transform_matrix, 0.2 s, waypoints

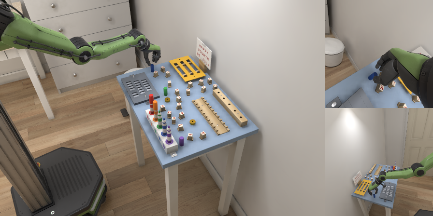R 687 -19 62, 0 0 -100, 95 31 0, 25, tips 15 27 124, 24 67 126, 6 67 125, -10 40 66. Base. Camera 102 -1155 927, 35 64 -69, 85 -52 -4
matrix: -0.306 0.952 0.001 0.687 0.952 0.306 -0.002 -0.019 -0.002 0.000 -1.000 0.062; gripper: 0.025; thumb: 0.015 0.027 0.124; index: 0.024 0.067 0.126; middle: 0.006 0.067 0.125; ring: -0.010 0.040 0.066
base: 0.000 0.000 0.000

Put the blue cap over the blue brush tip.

matrix: -0.300 0.954 0.002 0.685 0.954 0.300 0.002 -0.018 0.001 0.003 -1.000 0.061; ring: -0.010 0.040 0.065
base: 0.000 0.000 0.001
